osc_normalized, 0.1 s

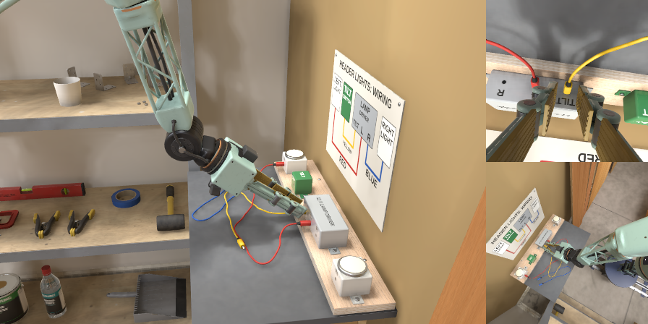R 944 352 65, 79 0 -61, -1 100 0, 32. Camera 694 -598 689, 11 88 -46, 99 -12 0

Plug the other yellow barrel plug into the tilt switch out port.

[-0.040, -0.001, 0.073, 0.000, 0.000, -0.028, 0.64]
